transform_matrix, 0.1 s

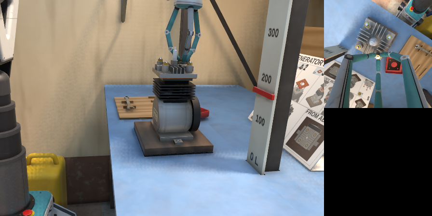R 618 -158 1011, -4 -6 -100, -6 100 -6, 14, tips 0 -14 199, 12 6 199, -11 8 199. Camera 443 -1052 1121, 13 95 -29, 99 -12 5
matrix: -0.997 -0.061 -0.042 0.618 -0.058 0.997 -0.059 -0.158 0.045 -0.057 -0.997 1.011; gripper: 0.014; thumb: 0.000 -0.014 0.199; index: 0.012 0.006 0.199; middle: -0.011 0.008 0.199

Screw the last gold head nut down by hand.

matrix: -0.764 -0.643 -0.041 0.618 -0.641 0.765 -0.060 -0.157 0.070 -0.020 -0.997 1.014; gripper: 0.016; thumb: 0.000 -0.015 0.199; index: 0.013 0.007 0.199; middle: -0.012 0.008 0.199
